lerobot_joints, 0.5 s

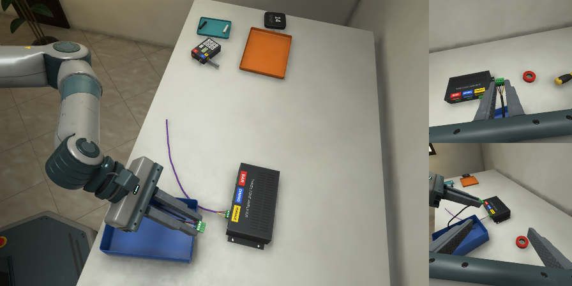R joints 53 104 -62 139 -118 22 42, 505 -394 254, 78 38 -51, 34 -93 -16, 128. L joints 73 1 -74 105 -146 79 55, 619 -239 214, 59 -51 -63, -65 -76 0, 19. Torso joints 681. Camera 559 -392 835, 25 43 -87, 91 -42 6
{"right_j1.pos": 53.4, "right_j2.pos": 103.9, "right_j3.pos": -61.8, "right_j4.pos": 138.9, "right_j5.pos": -117.6, "right_j6.pos": 21.9, "right_j7.pos": 42.2, "right_grip.pos": 100, "left_j1.pos": 72.7, "left_j2.pos": 1.3, "left_j3.pos": -74.4, "left_j4.pos": 105.0, "left_j5.pos": -146.3, "left_j6.pos": 79.1, "left_j7.pos": 55.5, "left_grip.pos": 15, "t1.pos": 681.2}

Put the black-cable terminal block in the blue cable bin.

{"right_j1.pos": 53.4, "right_j2.pos": 103.8, "right_j3.pos": -61.9, "right_j4.pos": 138.9, "right_j5.pos": -117.8, "right_j6.pos": 21.9, "right_j7.pos": 42.3, "right_grip.pos": 100, "left_j1.pos": 64.9, "left_j2.pos": 4.8, "left_j3.pos": -80.4, "left_j4.pos": 107.6, "left_j5.pos": -153.5, "left_j6.pos": 75.9, "left_j7.pos": 57.5, "left_grip.pos": 0, "t1.pos": 681.7}
